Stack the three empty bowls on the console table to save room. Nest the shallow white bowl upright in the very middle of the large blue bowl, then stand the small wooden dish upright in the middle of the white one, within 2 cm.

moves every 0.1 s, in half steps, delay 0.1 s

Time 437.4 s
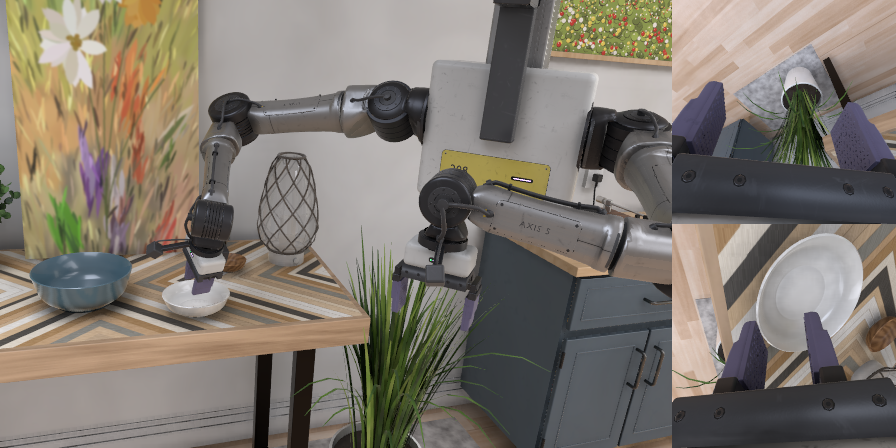C519 R440634529477591535449458575036e447553585 L545598441500600500410500543094e623560419

R527514493
hold
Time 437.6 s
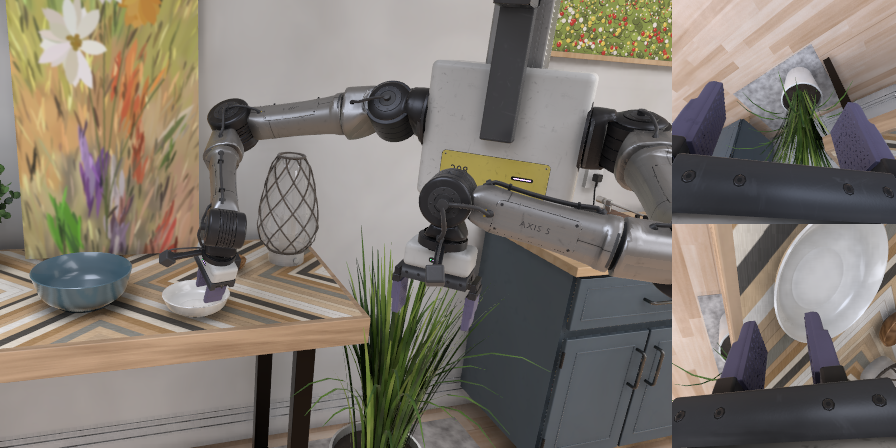C519 R446637528477591535449458575036e447557583 L545598441500600500410500543094e623560419

R498500501
hold
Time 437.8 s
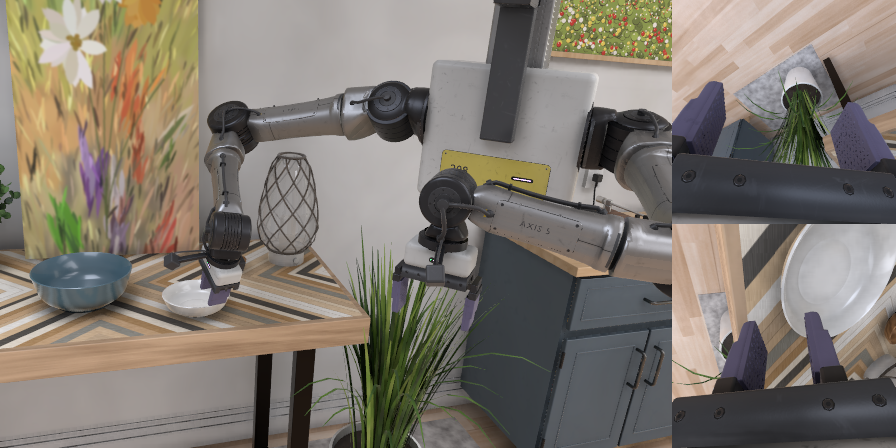C519 R447637527477591535449458575036e447557583 L545598441500600500410500543094e623560419

R501504502
R496516506
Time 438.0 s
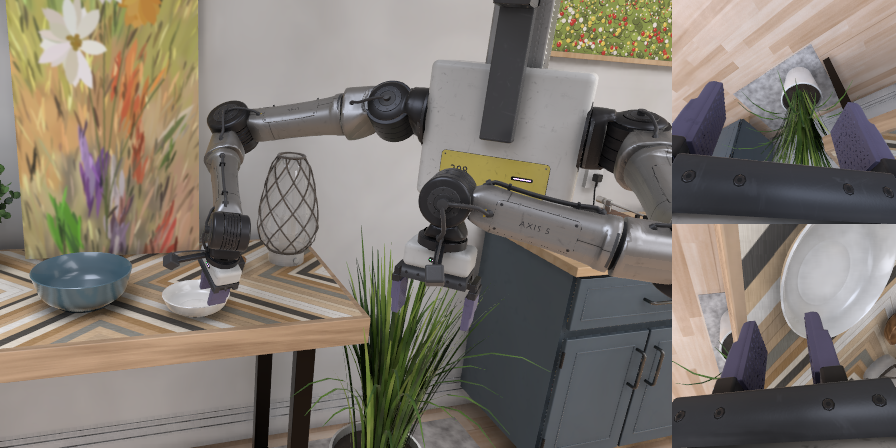C519 R446637527477591535449458575036e447557583 L545598441500600500410500543094e623560419

R491530511
R488538516
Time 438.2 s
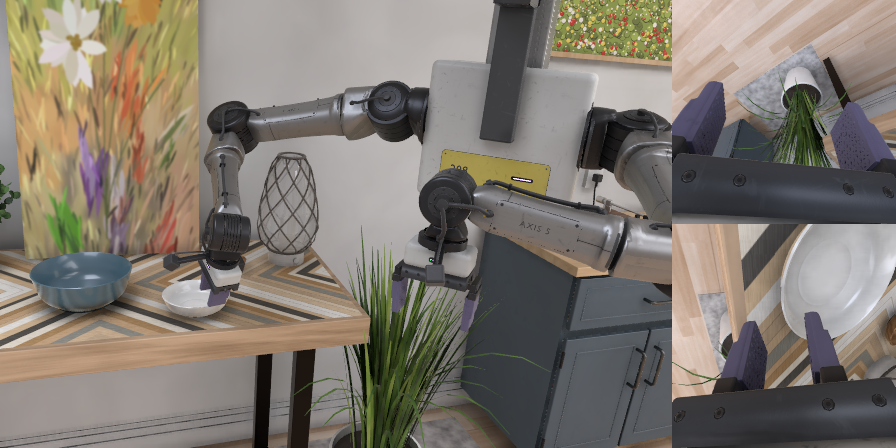C519 R446640528477591535449458575036e447558583 L545598441500600500410500543094e623560419

R488540516501502502500
R492534513
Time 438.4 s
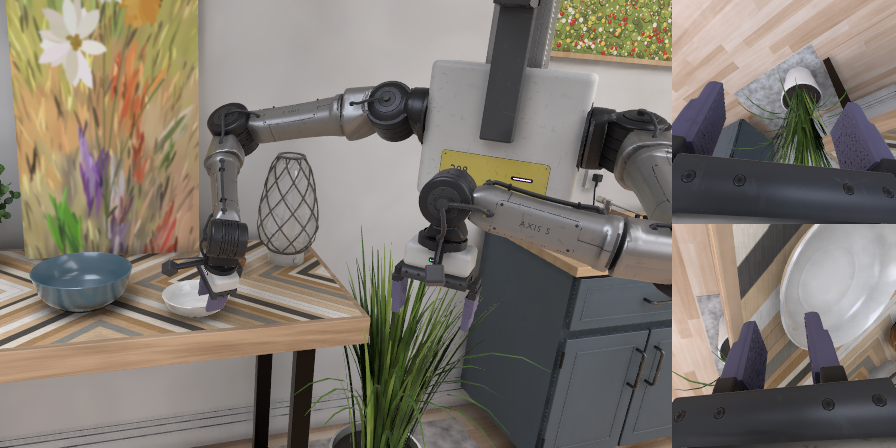C519 R445643530477591535449458575036e447558583 L545598441500600500410500543094e623560419

R492526509
R496514506
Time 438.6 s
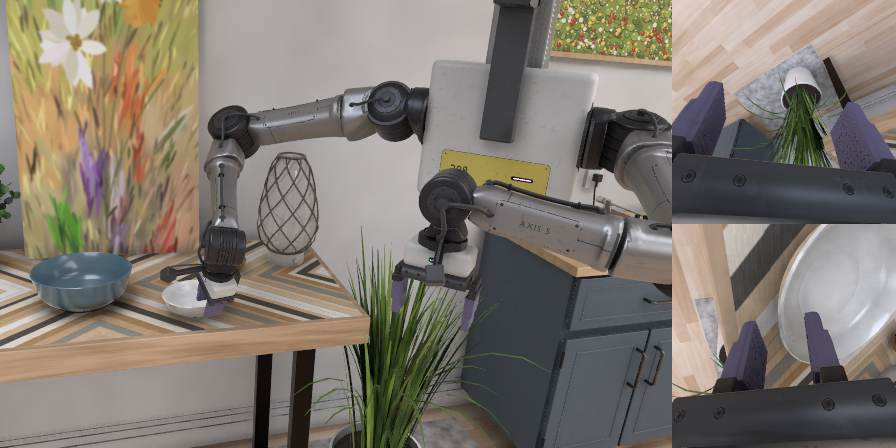C519 R444647531476590536450457575036e448560582 L545598441500600500410500543094e623560419

hold
hold
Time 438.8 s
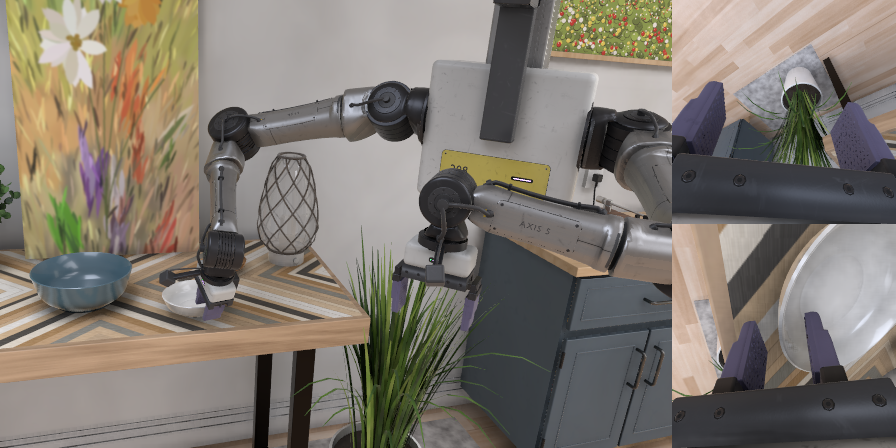C519 R443649532476590536450457575036e448560582 L545598441500600500410500543094e623560419

R500500500498500501464
hold
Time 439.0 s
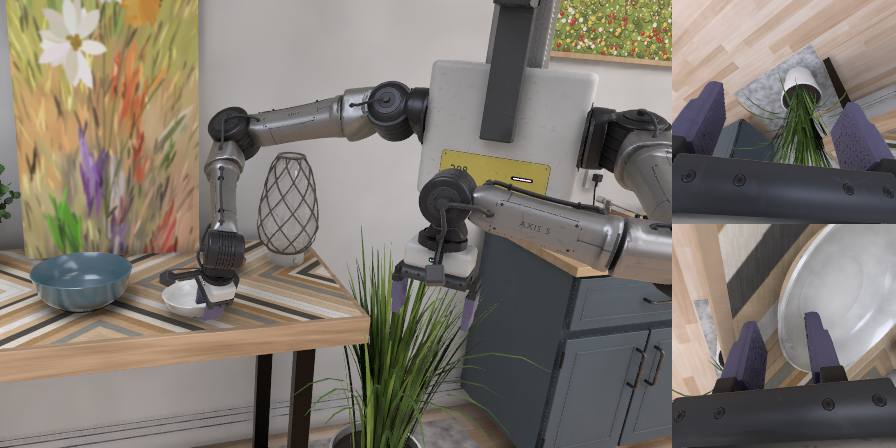C519 R443649532476590535450457575036e448560583 L545598441500600500410500543094e623560419

hold
hold
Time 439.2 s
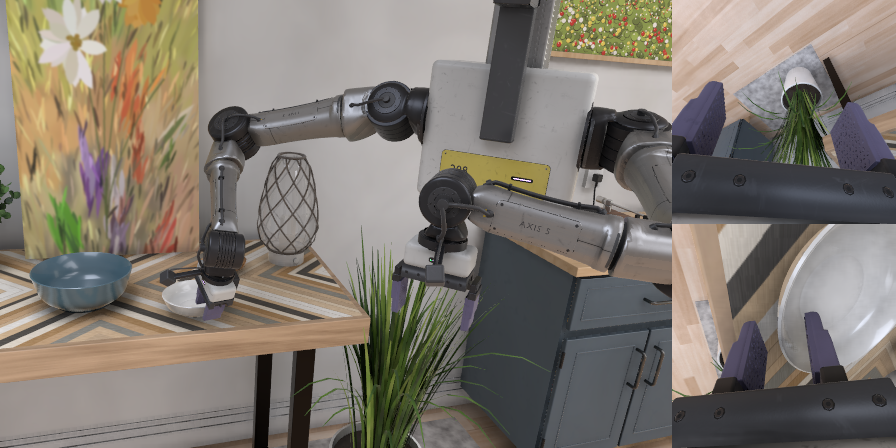C519 R443649532476591535450458576033e448560583 L545598441500600500410500543094e623560419

hold
hold
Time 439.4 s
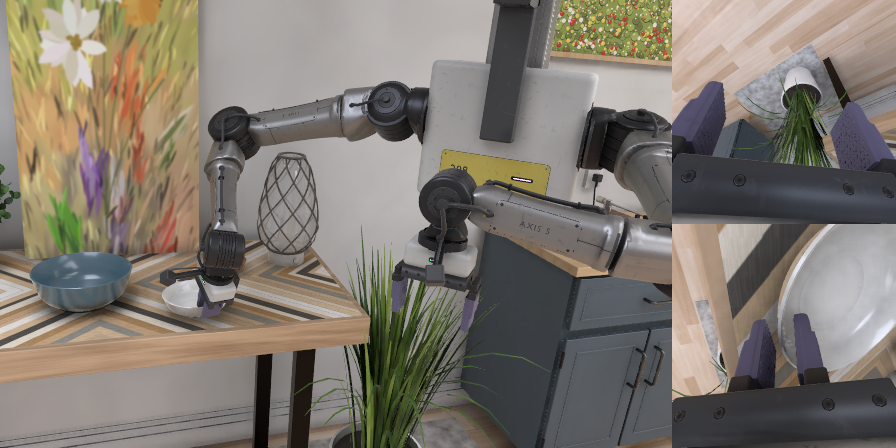C519 R443649532476591535450458576015e448560583 L545598441500600500410500543094e623560419

hold
hold
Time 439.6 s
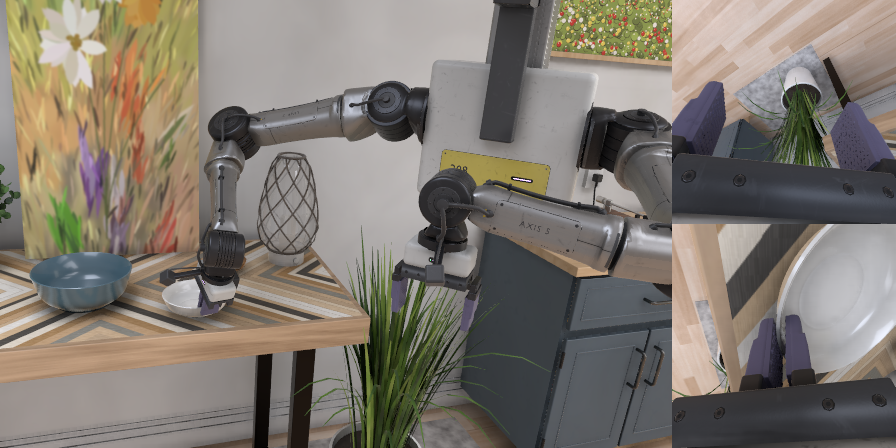C519 R443649532476591535450458576007e448560583 L545598441500600500410500543094e623560419

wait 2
R501480497
R497456499
